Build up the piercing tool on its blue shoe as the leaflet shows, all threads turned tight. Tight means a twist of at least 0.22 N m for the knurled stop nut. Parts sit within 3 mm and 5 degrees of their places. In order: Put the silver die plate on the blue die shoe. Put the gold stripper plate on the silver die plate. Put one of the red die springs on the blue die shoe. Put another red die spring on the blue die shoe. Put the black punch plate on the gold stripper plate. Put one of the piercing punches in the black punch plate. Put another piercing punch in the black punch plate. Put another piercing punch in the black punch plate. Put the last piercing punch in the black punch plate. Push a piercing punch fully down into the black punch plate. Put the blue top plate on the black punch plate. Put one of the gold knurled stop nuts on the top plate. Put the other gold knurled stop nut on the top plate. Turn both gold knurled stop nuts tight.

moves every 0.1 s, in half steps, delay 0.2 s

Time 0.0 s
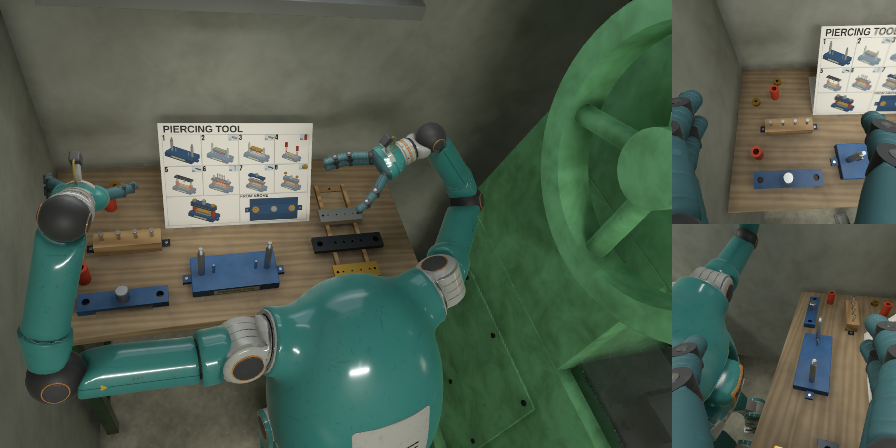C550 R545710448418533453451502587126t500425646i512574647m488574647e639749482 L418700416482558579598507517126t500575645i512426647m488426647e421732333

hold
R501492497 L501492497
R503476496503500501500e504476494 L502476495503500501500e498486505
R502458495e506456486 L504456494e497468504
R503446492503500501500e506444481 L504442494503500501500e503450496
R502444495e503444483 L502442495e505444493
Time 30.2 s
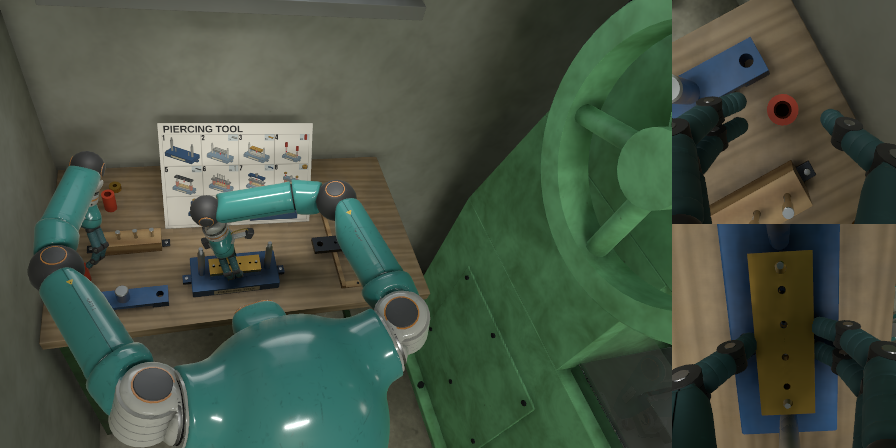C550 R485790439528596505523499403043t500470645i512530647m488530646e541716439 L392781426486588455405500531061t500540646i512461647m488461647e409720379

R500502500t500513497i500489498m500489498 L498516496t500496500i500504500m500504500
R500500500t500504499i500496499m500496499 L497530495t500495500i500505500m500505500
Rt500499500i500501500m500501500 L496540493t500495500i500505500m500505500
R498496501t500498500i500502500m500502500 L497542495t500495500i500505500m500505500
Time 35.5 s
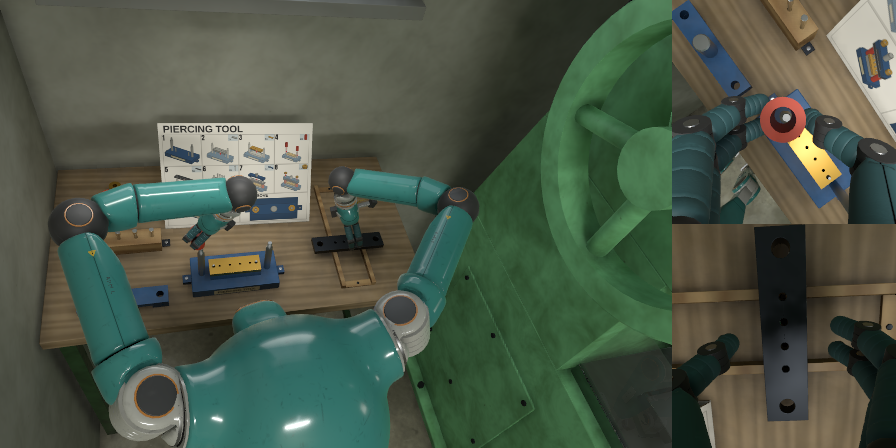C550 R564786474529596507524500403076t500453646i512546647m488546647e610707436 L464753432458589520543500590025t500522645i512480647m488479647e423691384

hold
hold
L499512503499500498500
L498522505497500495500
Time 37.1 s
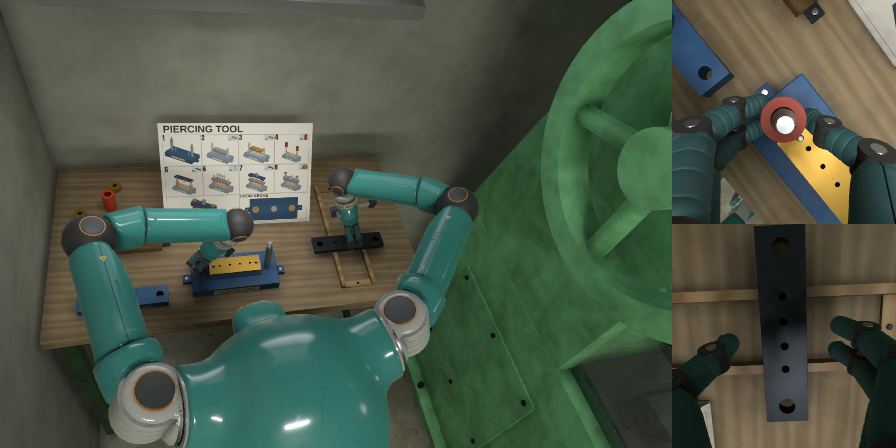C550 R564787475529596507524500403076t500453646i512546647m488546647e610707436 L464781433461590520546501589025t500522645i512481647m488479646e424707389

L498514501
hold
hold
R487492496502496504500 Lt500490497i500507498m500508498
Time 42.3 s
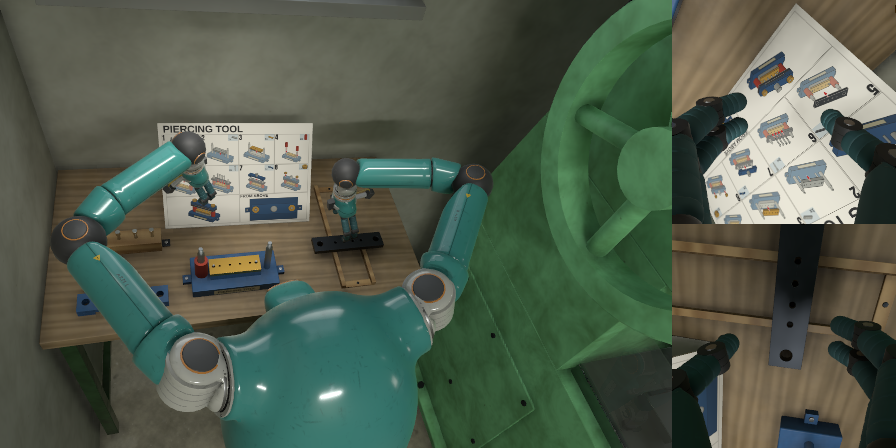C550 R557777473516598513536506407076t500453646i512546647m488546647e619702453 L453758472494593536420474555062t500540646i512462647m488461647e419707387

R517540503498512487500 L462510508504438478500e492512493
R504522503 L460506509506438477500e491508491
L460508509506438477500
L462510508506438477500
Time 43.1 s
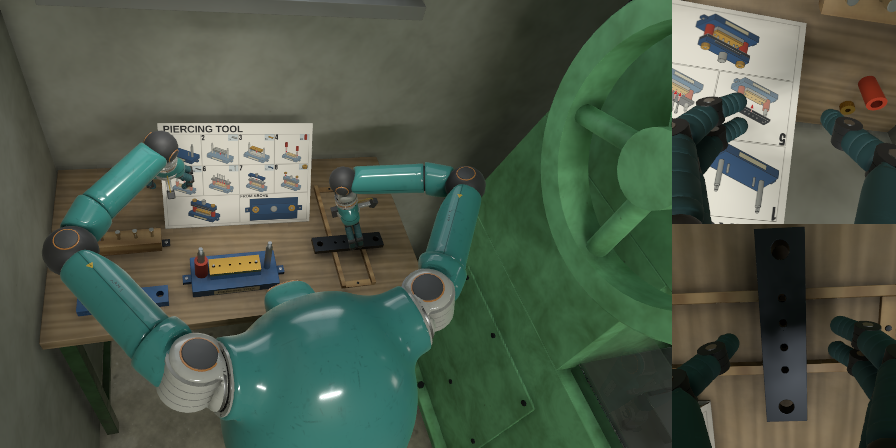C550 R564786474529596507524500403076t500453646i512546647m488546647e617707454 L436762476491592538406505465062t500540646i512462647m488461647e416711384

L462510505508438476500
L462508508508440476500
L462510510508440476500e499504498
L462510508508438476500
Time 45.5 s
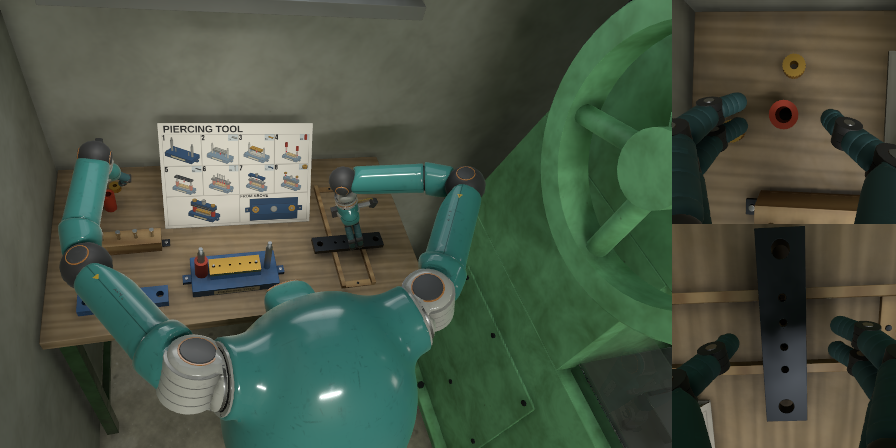C550 R564786474528596507524500403076t500453646i512546647m488546647e617707454 L392780484483589543596506526062t500540646i512462647m488461647e419727387

hold
hold
hold
L498514501t500496500i500504500m500504500
L498530501t500495500i500505500m500505500
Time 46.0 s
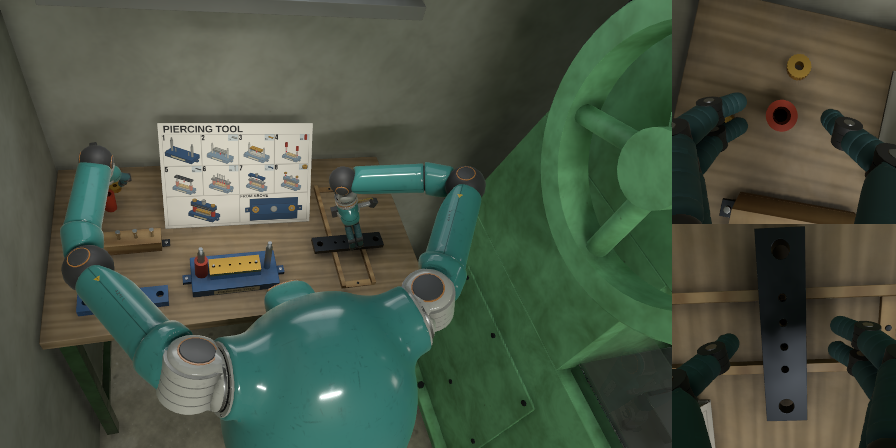C550 R564786474528596507524500403076t500453646i512546647m488546647e617706454 L392782485482588543592500538062t500540646i512462647m488461647e420729387

L500542500t500495500i500505500m500505500e505512502
L501542502t500495500i500505500m500505500e506514504
L500538500t500495500i500505500m500505500e506516504
L502534499t500494500i500505500m500505500
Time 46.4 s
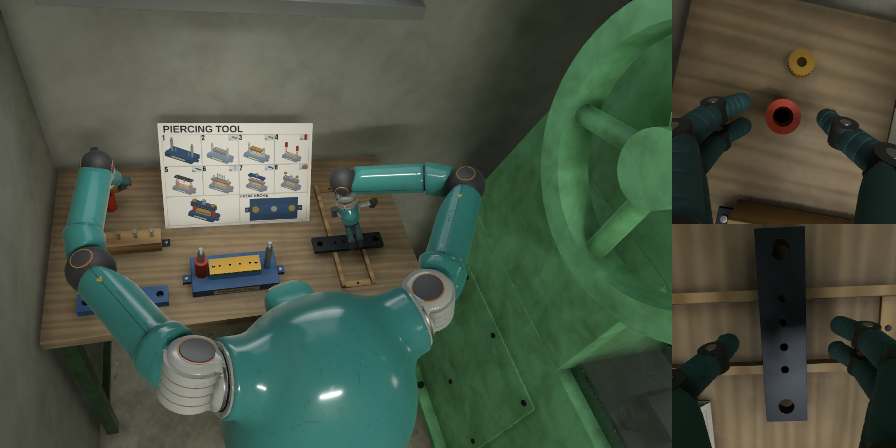C550 R564786474528596507524500403076t500453646i512546647m488546647e617706454 L392787485482588543593500538054t500536646i512465647m488465647e420731387

L500516500t500494500i500505500m500505500
Lt500494500i500505500m500505500
L500500500t500494500i500505500m500505500
Lt500494500i500505500m500505500
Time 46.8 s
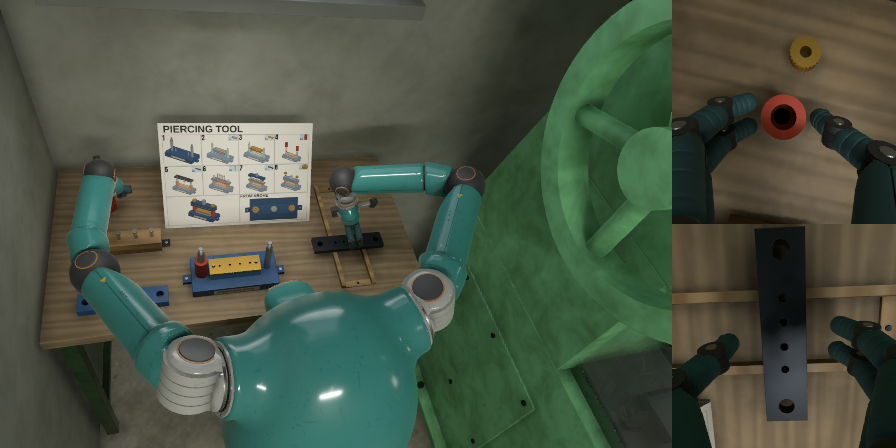C550 R564786474528596507524500403076t500453646i512546647m488546647e617706454 L392794485482588543593500538042t500530646i512471647m488470647e422734388

Lt500494500i500505500m500505500
Lt500494500i500505500m500505500
Lt500499500i500501500m500505500
Lt500496498i500503499m500503499
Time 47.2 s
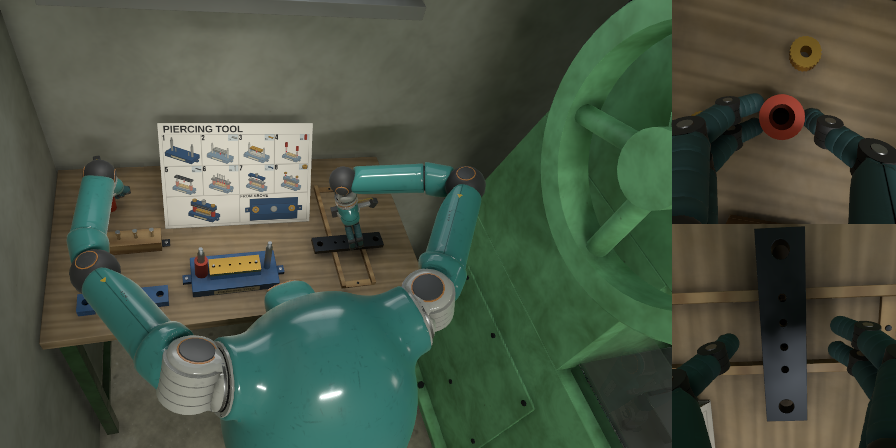C550 R564786474528596507524500403076t500453646i512546647m488546647e617706454 L392794485482588543593500538030t500523646i512476647m488476647e422734388

Lt500491497i500507498m500506498
Lt500485495i500510497m500509497
Lt500485495i500510497m500510497
Li500511497
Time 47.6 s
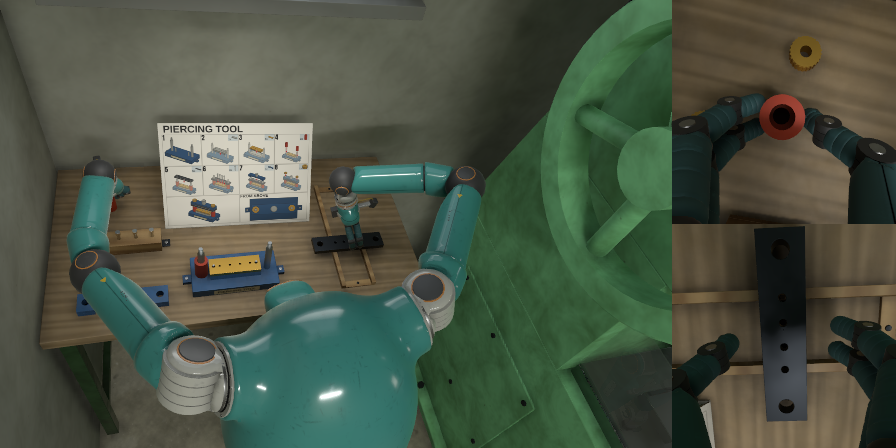C550 R564786474528596507524500403076t500453646i512546647m488546647e617707454 L392794485482588543593500538028t500522646i512477647m488477647e422734388

L500496500m500511497
L500484500
L504466498500502500500
L525450492500508500500
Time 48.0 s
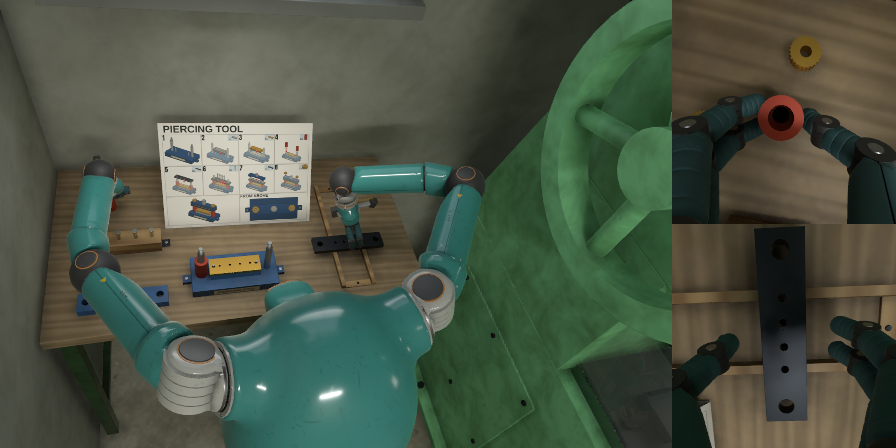C550 R564786474528596507524500403076t500453646i512546647m488546647e617707454 L392794485482588543593500538026t500521646i512478647m488478647e422734388

L549444482497514499500
L573454472497516499500
L588464467497516499500
L596470465497516499500e475486468
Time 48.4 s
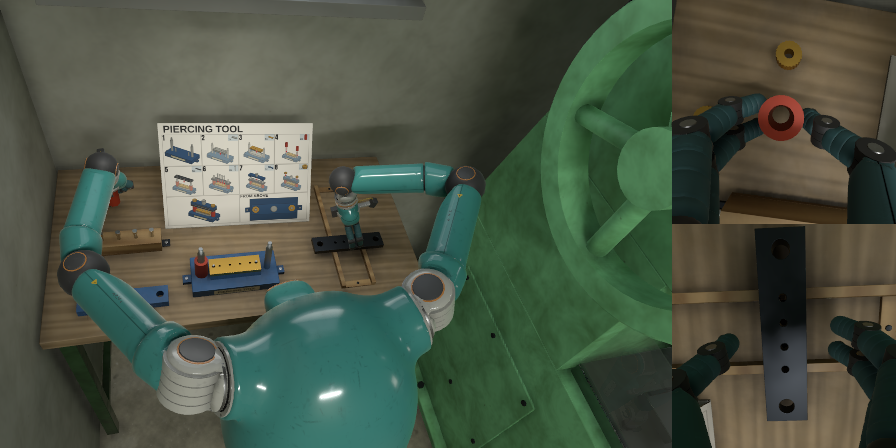C550 R564786474528596507524500403076t500453646i512546647m488546647e617706454 L398784483485589544595500533026t500521646i512478647m488478647e417730383

L598472464497516499500e481484476
L600472463497516499500e487486482
L598470464497516499500e492488488
L599470466499516498500e496488496
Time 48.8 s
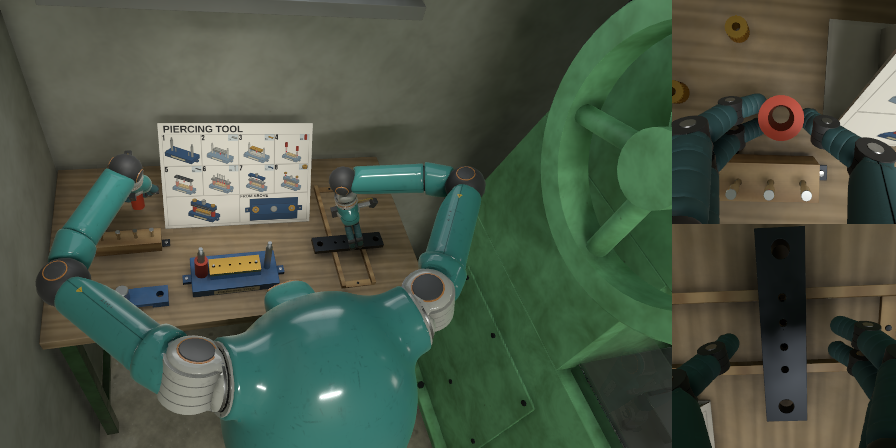C550 R564786474528596507524500403076t500453646i512546647m488546647e617707454 L418777475489589544598501521026t500521646i512478647m488478647e411727376

L598470464499516498500
L598472464497516499500
L599468466499518498500
L601470465499518498500
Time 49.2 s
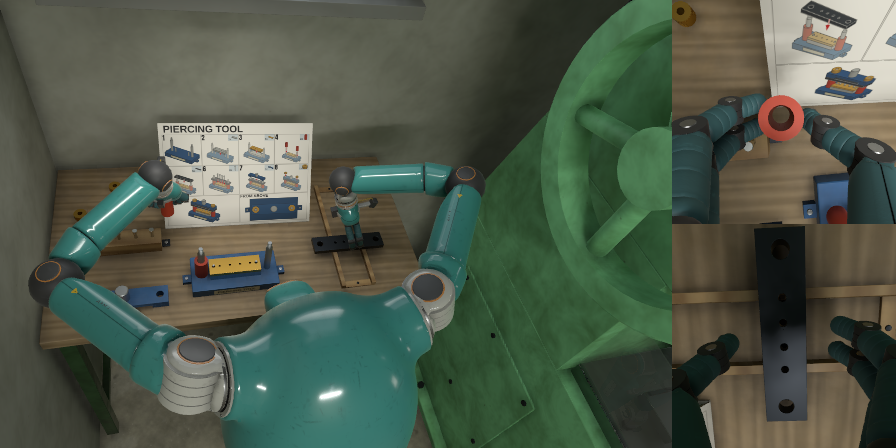C550 R564786474528596507524500403076t500453646i512546647m488546647e617707454 L439771467495589545600501510026t500521646i512478647m488478647e410725375

L598470464499516498500
L598470464499516498500
L598470464500516500500e522482531
L598470464500516500500
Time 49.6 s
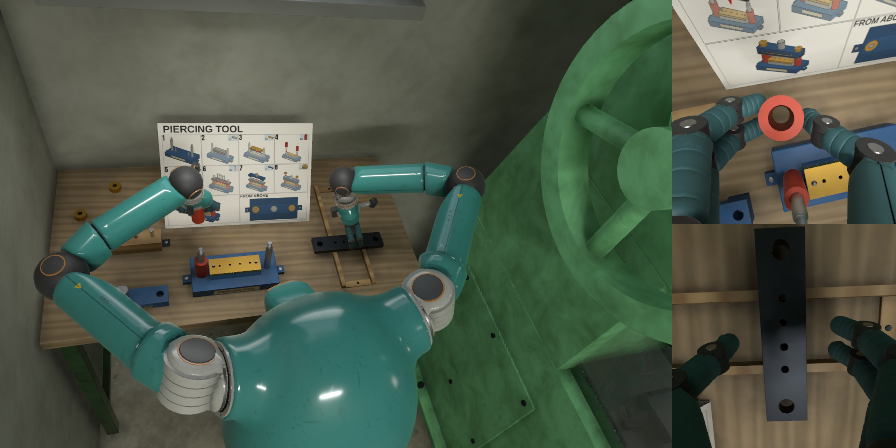C550 R564786474528596507524500403076t500453646i512546647m488546647e617707454 L461764460501589545600500497026t500521646i512478647m488478647e412723378

L600470463500516500500
L598472464499516498500
L596470465500516500500
L593474467500518500500
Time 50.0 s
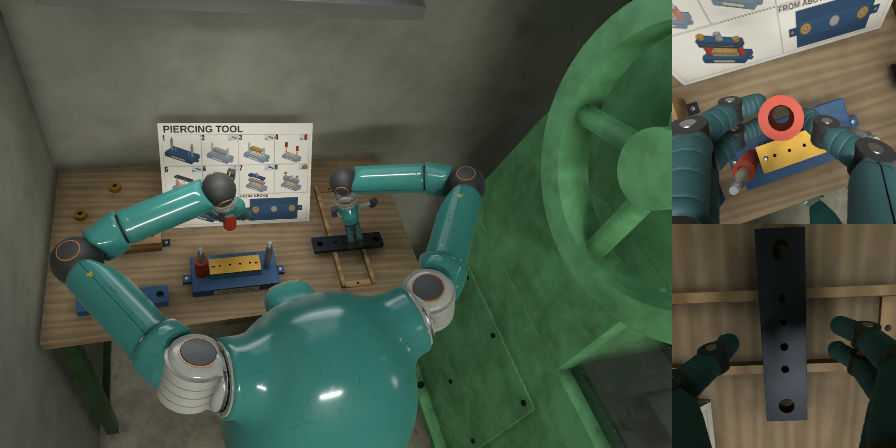C550 R564786474529596507524500403076t500453646i512546647m488546647e617706454 L482757452506589545599500486026t500521646i512478647m488478647e418720386

L583484469502518499500
L557504480502512499500
L527522491500508500500
L507520496
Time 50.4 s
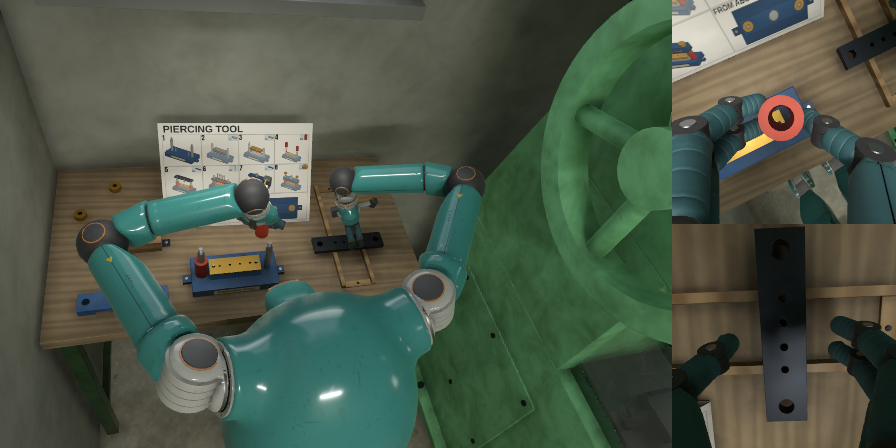C550 R564786474529596507524500403076t500453646i512546647m488546647e617706454 L503752445512589544596500473026t500521646i512478647m488478647e427717395

hold
hold
hold
L497510499
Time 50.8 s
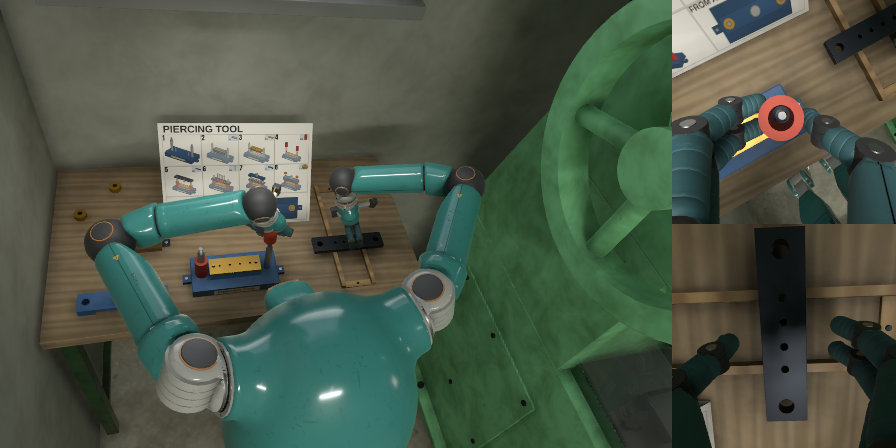C550 R564786474528596507524500403076t500453646i512546647m488546647e617706454 L506755443514589544595500470026t500521646i512478647m488478647e429719396

L496522496e493506495
L496530496498500501500
L497530499
L500532500
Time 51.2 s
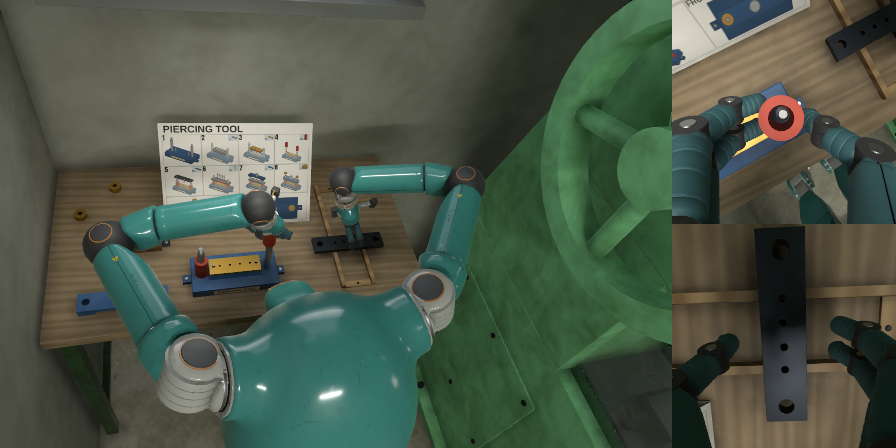C550 R564786474529596507524500403076t500453646i512546647m488546647e617707454 L506758443514589544595500470026t500521646i512478647m488478647e428720396

L500532500
L500540500
L498550501
L496560502
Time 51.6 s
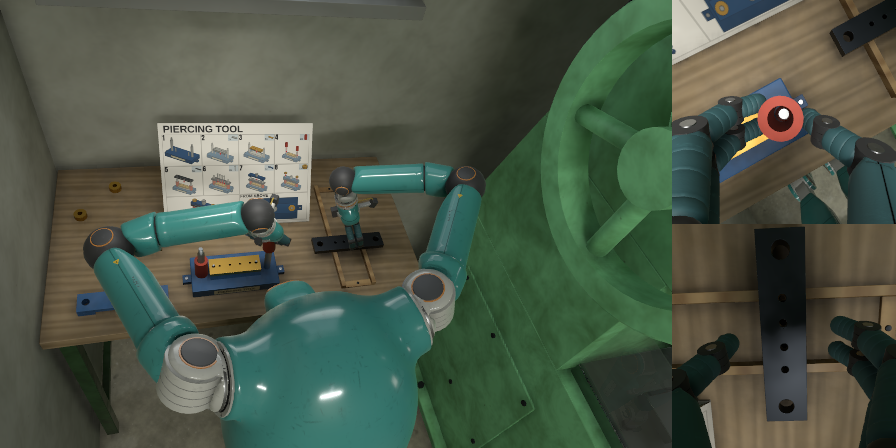C550 R564786474528596507524500403076t500453646i512546647m488546647e617706454 L506765443514589543595500470026t500521646i512478647m488478647e428724395

L496568502
L496564500
L496554500e498526492
L496540500
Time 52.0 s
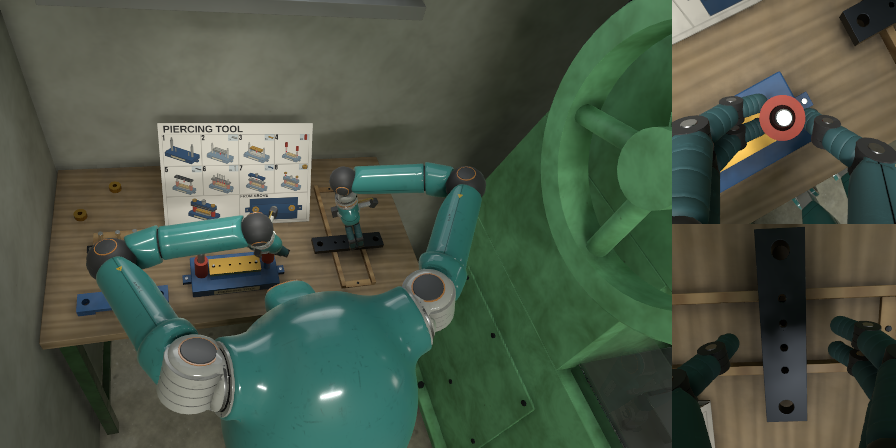C550 R565786474528596507524500403076t500453646i512546647m488546647e617706454 L506778443514589543595500469026t500521646i512479647m488479647e428732394

L496530500
L496518500
hold
hold
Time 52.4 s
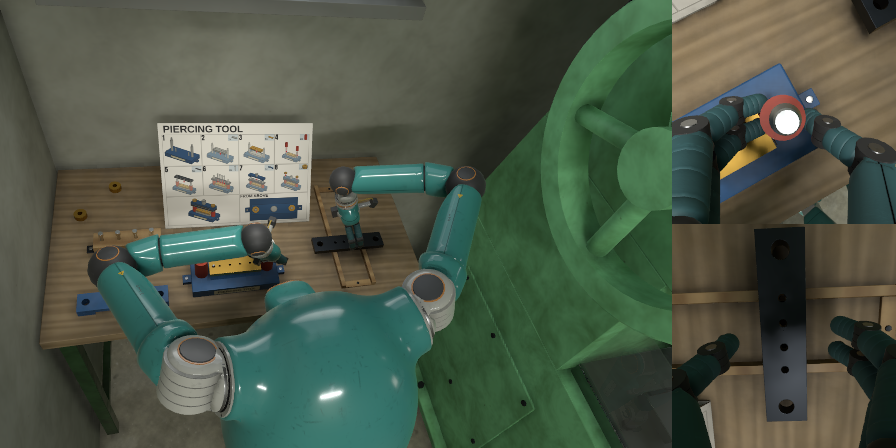C550 R565786474528596507524500403076t500453646i512546647m488546647e617706454 L506786443514589543595500469026t500521646i512479647m488479647e428737393

hold
R497514499500502500500t500505500i500495500m500495500 L496500500t500493498i500505499m500505499
R496528500 Lt500501500i500501500m500501500
R496538502m500495500 Lt500501500i500498500m500498500
R496540502t500505500i500495500m500495500 L496496500t500502500i500497500m500497500
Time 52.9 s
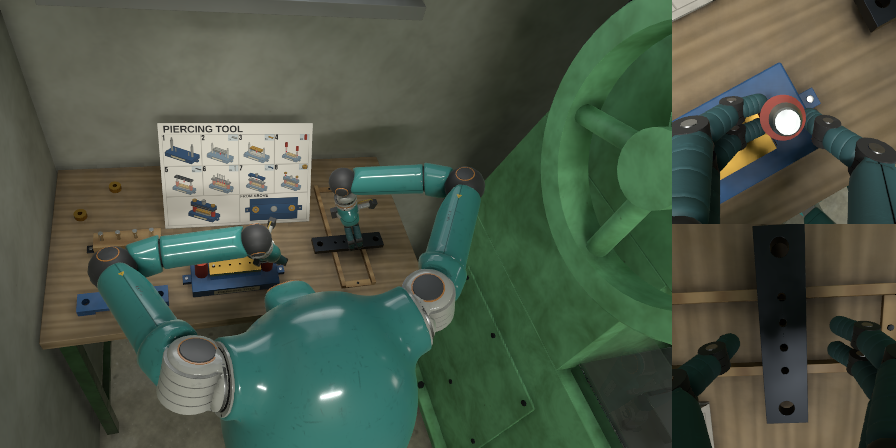C550 R564788474528596507523500403072t500455646i512544647m488544647e617707454 L506786443514589543595500469026t500522646i512479647m488479647e428737393

R497538499i500495500m500495500 L497480499t500502500i500495500m500495500
R500530500t500505500i500495500m500495500 L498462501t500507499i500492500m500491500
R502516499t500505500i500495500m500495500 L498440501499504503500t500508499m500493500
Rt500505500i500495500m500495500 L494424501496512506500t500506499
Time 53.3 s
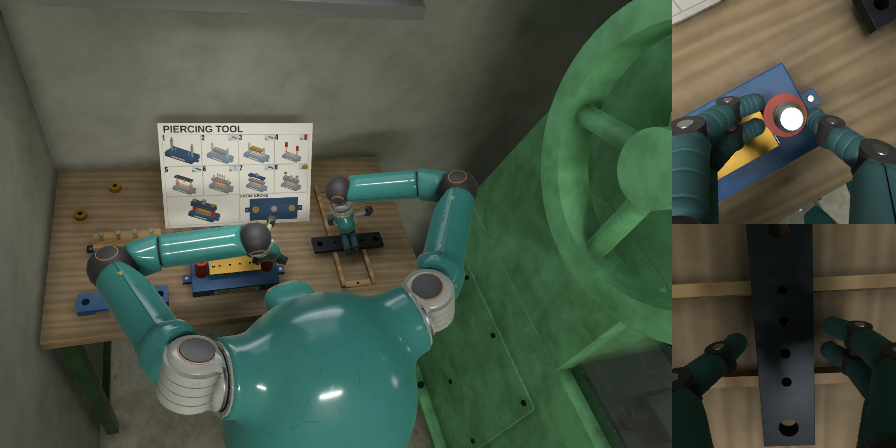C550 R563796475529596507523500403061t500460646i512538647m488538647e615712456 L506783443513589543595500470034t500526646i512475647m488475647e428736393

Rt500505500i500495500m500495500 L479412502494518510500t500502500e488426504
Rt500505500i500495500m500495500 L457412504493520513500
Rt500505500i500495500m500495500 L430426504491526513500t500499500
Rt500501500i500495500m500495500 L409454506488532515500
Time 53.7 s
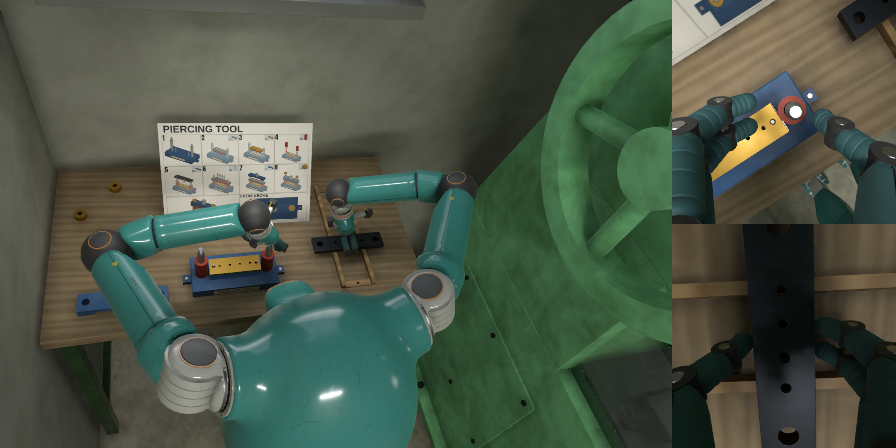C550 R564798474529596507523500403050t500466646i512533647m488533647e614713456 L502767443512591539592505461046t500533645i512470647m488470647e427725394

Rt500505499i500496499m500496499 L396484508489530514500
Rt500515496i500490497m500490497 L394504507491528513500
Rt500524492i500483495m500484495 L392514508491526513500
Rt500525491i500482495m500482495 L392516508492524511500
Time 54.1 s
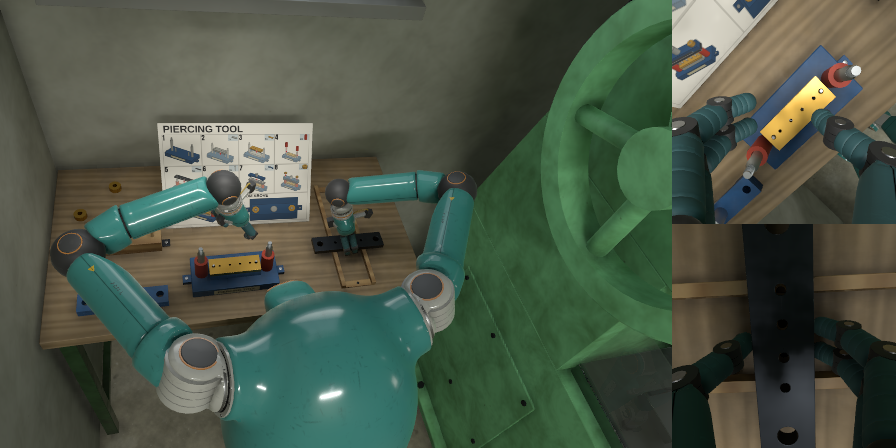C550 R564798474529596507523500403047t500467646i512531647m488531647e615713456 L482759444510595529581510442045t500532645i512469647m488470647e418716386

Rt500525492i500481495m500481495 L392518508491522509500
L392518508493522508500
L394516507493522508500e480494465
L391518506493522508500
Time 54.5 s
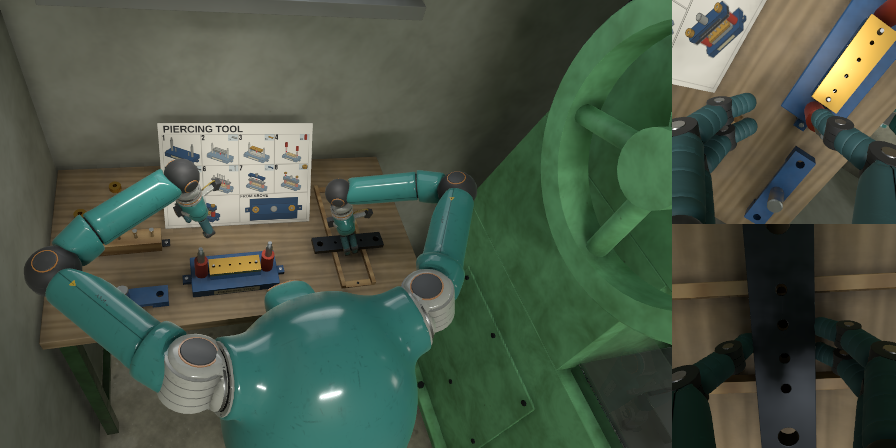C550 R564798475529596507523500403044t500469645i512530646m488530646e615713456 L458762445507597521568511428045t500532645i512469647m488470647e410716376

L392518508493524508500
L394518507491524509500
L391518506491522509500
L393518505492522506500
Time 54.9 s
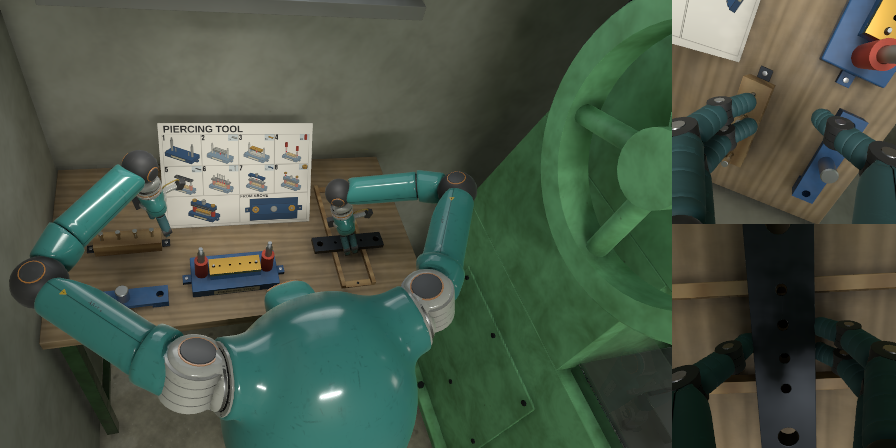C550 R564798475529596507523500403044t500469645i512530646m488530646e615713456 L435766447505599514554509416045t500532645i512469647m488470647e406716369

L394518507492524506500
L394518507492524506500
L405520507492522506500
L421524504492522506500
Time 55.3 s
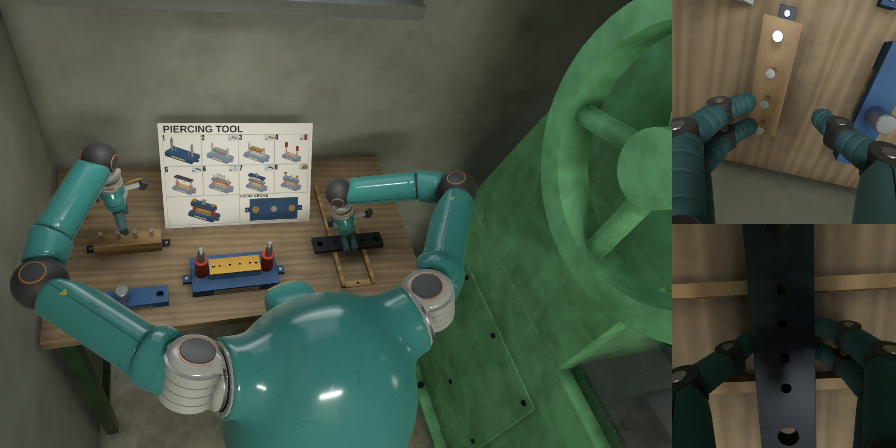C550 R564798475529596507523500403044t500469645i512530646m488530646e615713456 L411770447503600506539505408045t500532645i512469647m488470647e406717369

L450530503494516505500
L477532503497510504500e509506513
L492522502e504502507
L498506501
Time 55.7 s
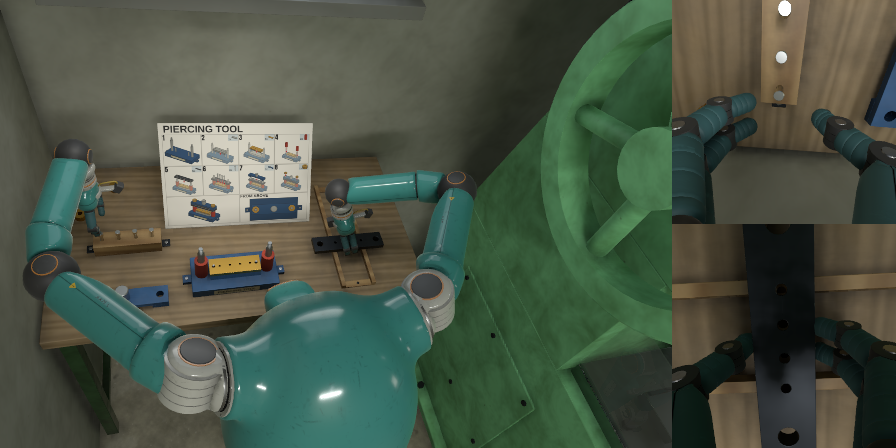C550 R564798475529596507523500403044t500469645i512530646m488530646e614713456 L397776448501600500526500403045t500532645i512469647m488470647e409719374

hold
hold
hold
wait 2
R498498501
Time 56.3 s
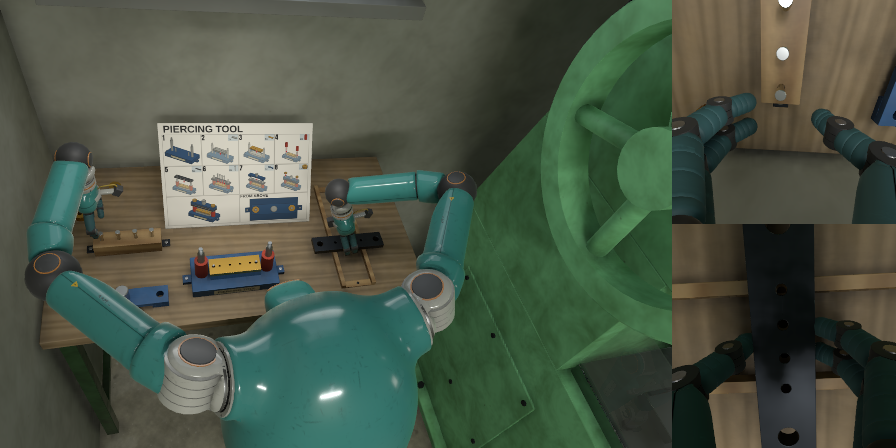C550 R564798475529596507523500403044t500469645i512530646m488530646e614713456 L396777448500600501525500403045t500532645i512469647m488470647e410719375

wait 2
R498484501 Lt500492500i500509500m500509500
R496468500 L500498500t500497500i500502500m500502500
R485450501500500500500 Lt500490497i500508498m500508498
R468434498 Lt500495500i500506500m500505500
R438438498 Li500505500
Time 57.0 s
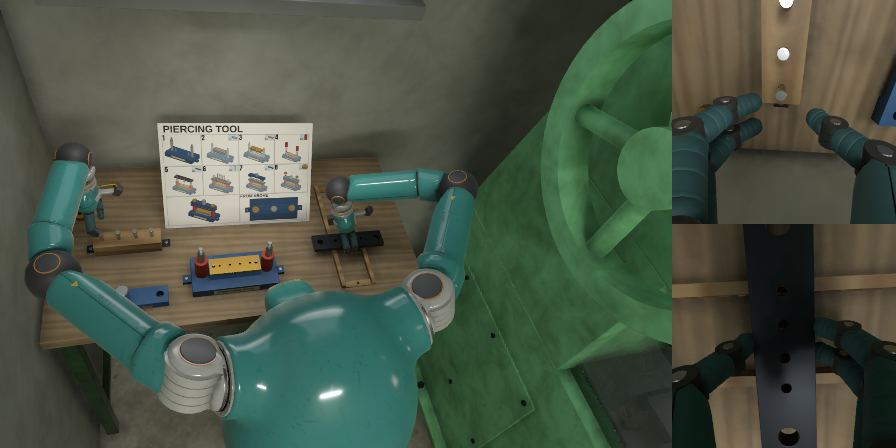C550 R563794475528596507523500403044t500469645i512530646m488530646e615712456 L396777449500600500525500403037t500527645i512474647m488474647e410719375

R413450497 Lt500498502i500503501m500503501
R400458497e411490518 Lt500496499i500504499m500503499
R398458498e406488514 Lt500486495i500511497m500511497
R398458493e405488507 Lt500495499i500503499m500503499
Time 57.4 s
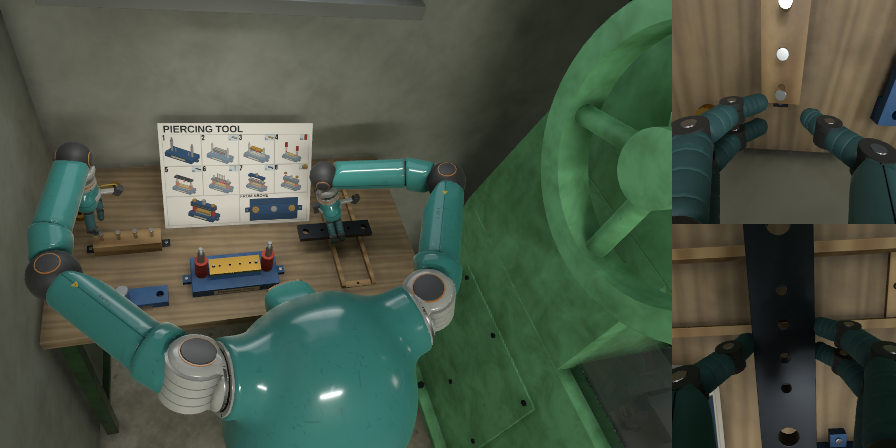C550 R549783474528596506523500403044t500469645i512530646m488530646e606708458 L396777448500600500525500403026t500522646i512479647m488479647e410719375

R400458488e406490500 Lt500492498i500506499m500506499
R402456482e407488493 Lt500507503i500495502m500496502
R403458477e407488489
R402458471e407488484
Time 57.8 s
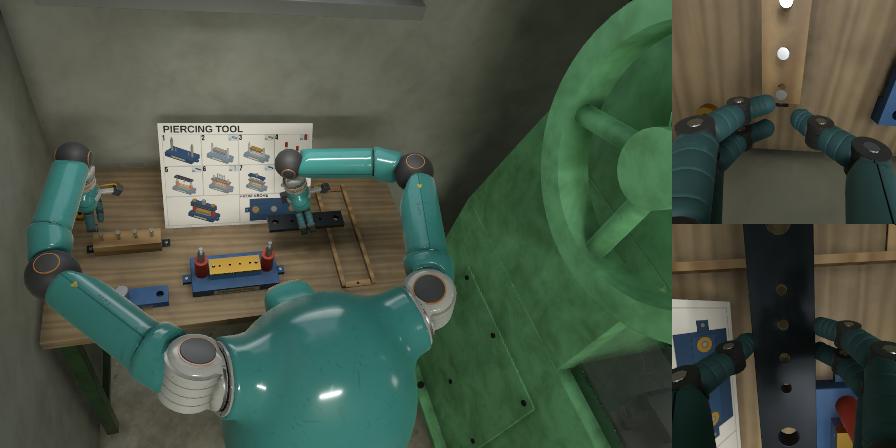C550 R527775472528596506523499403044t500469645i512530646m488530646e586706460 L396777448500600501525501403011t500513643i512486645m488485645e410719375

R404458465502500499500e409486479
R408458459e411484471
R410458454e413484465 Lm500499500
R414458454e417484459
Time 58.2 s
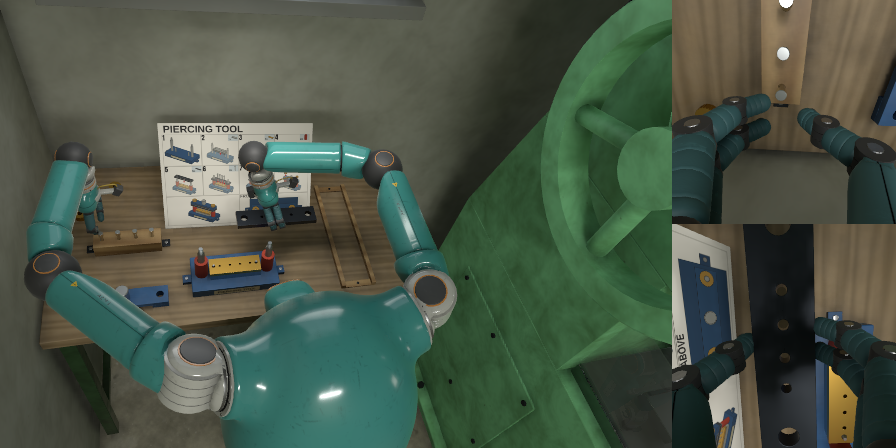C550 R506767466529595506523499403044t500469645i512530646m488530646e566704456 L396777448500600500525500403022t500520646i512481647m488481647e410719375

R418464456e420488457
R429472462e431492456
R444486470e445500463
R469500482e469504478
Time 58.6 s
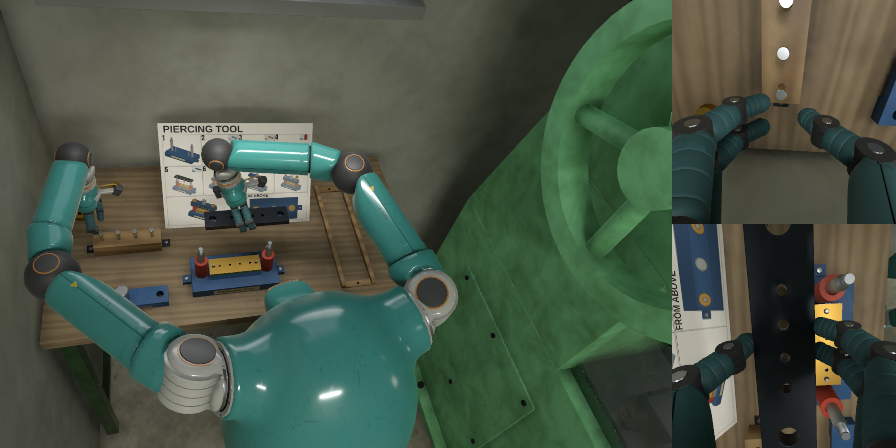C550 R487760456529595506523499403044t500469645i512530646m488530646e547701448 L396777448500600500525500403023t500520646i512481647m488481647e410719375

R487514493e487510493
R497510499e497506499
R500500500
hold
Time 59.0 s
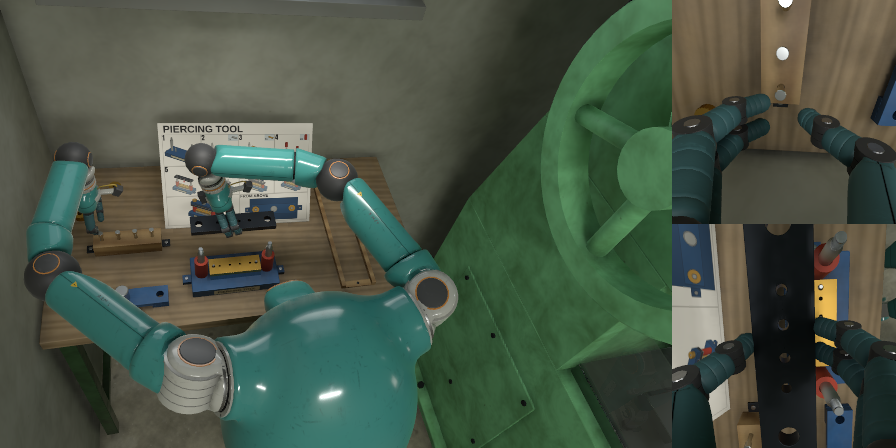C550 R481762453529595506523499403044t500469645i512530646m488530646e539703442 L396777448500600500525500403023t500520646i512481647m488481647e410719375

hold
hold
hold
hold
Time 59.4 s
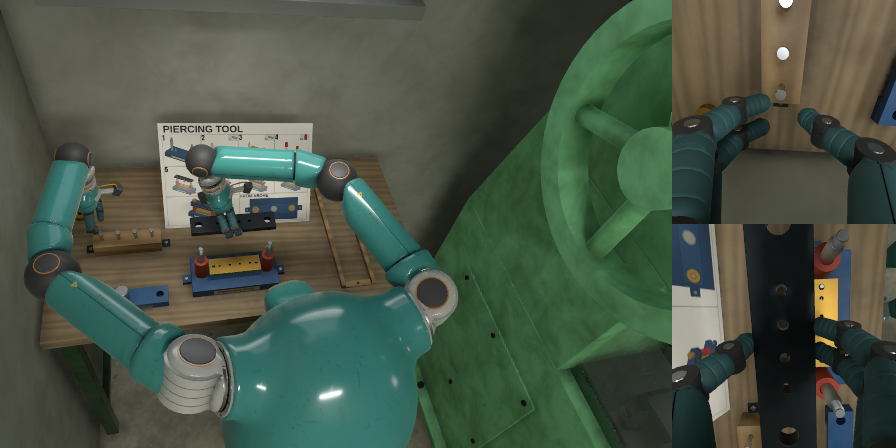C550 R481763453529596506523499403044t500469645i512530646m488530646e539703443 L396777448500600500525500403023t500520646i512481647m488481647e410719375

R502494499
hold
R500494500
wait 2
R501494488
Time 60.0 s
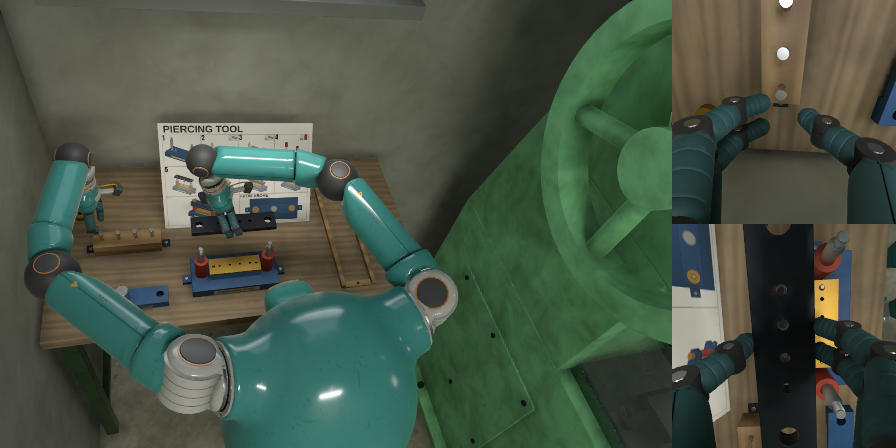C550 R482763453529596506523499403044t500469645i512530646m488530646e539703443 L396777448500600500525500403023t500520646i512481647m488481647e410719375

R504494478
R508494467499500498500
R510496462
R508496458e506492504
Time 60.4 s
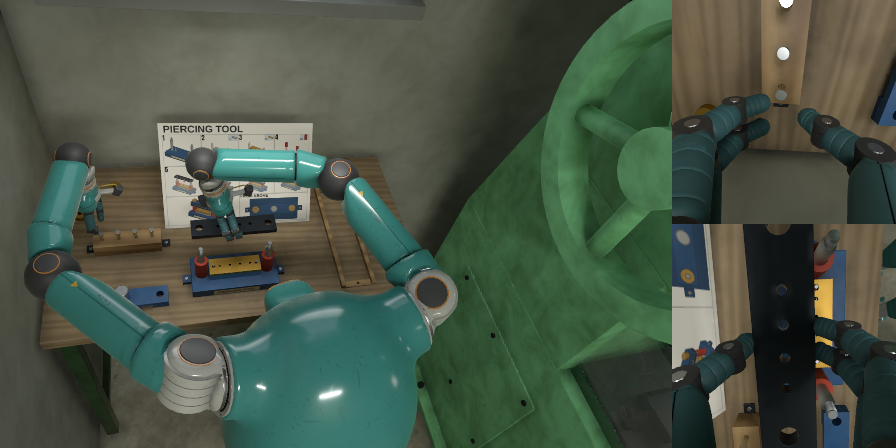C550 R482763450529595506523499403044t500469645i512530646m488530646e540703443 L396777448500600500525500403023t500520646i512481647m488481647e410719375

R509496460498500501500e506492504
R508494467e504494500
R506494477e502496499
R503502487499500498500e497500499
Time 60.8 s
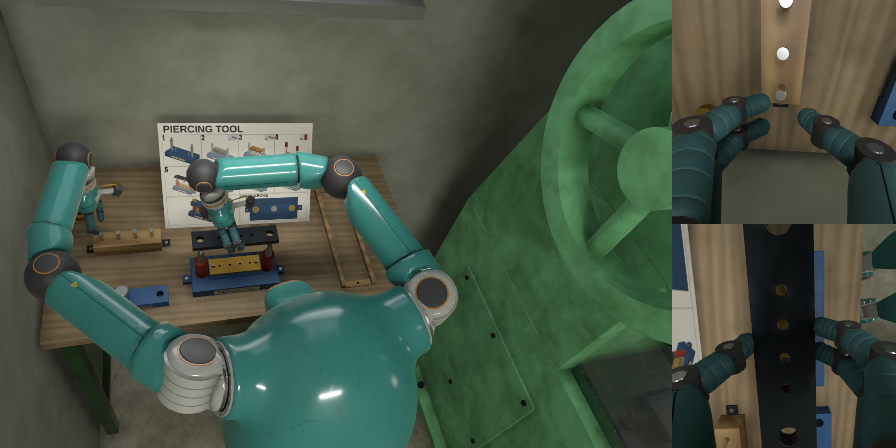C550 R484763441529595506523499403044t500469645i512530646m488530646e541703444 L396777448500600500525500403023t500520646i512481647m488481647e410719375

R500510496e496506502
R497508499e498506501
R499506498e499504498 L500496500500500500500
R499510498e499506498
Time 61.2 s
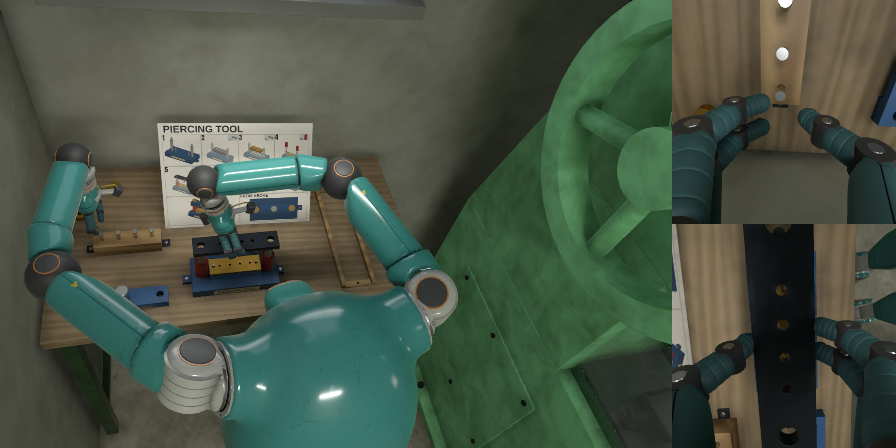C550 R485766439530595505523498403044t500469645i512530646m488530646e541703444 L396778448500600500525500403023t500520646i512481647m488481647e410719375

R499514498e500508500
R499518498e498510501
R499516498e500508500
R499516498e500508500
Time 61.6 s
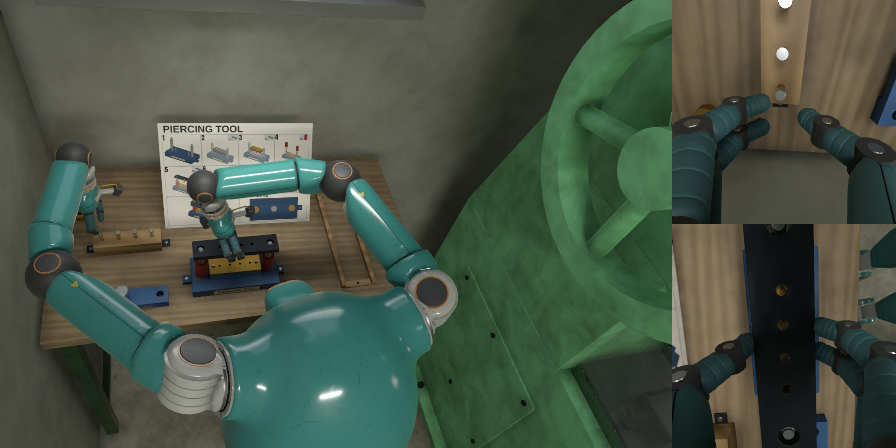C550 R485770439530595505523498403044t500469645i512530646m488530646e541706445 L396777448500600500525500403023t500520646i512481647m488481647e410719375

R499518498e500510500
R500518500e500510500
R500516500e500508500
R499514498e499508498
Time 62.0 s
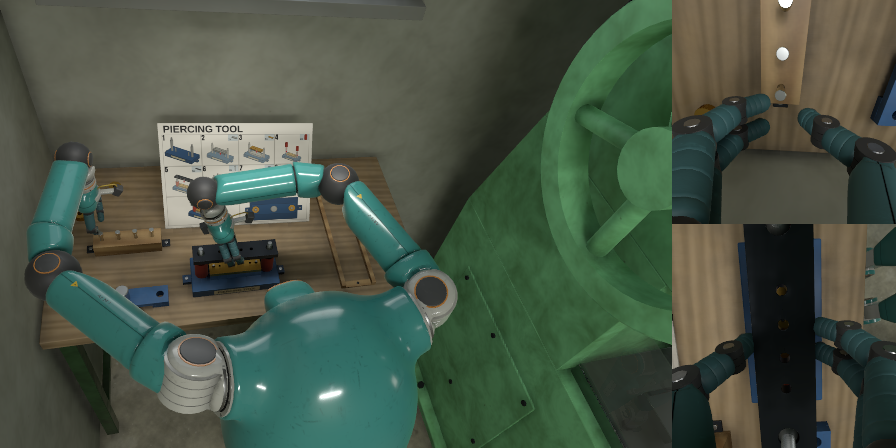C550 R485775439530595505523498403044t500469645i512530647m488530646e541708445 L396777448500600500525500403023t500520646i512481647m488481647e410719375

R499512498e499508498
R499504498e500502500
Re500498500
hold
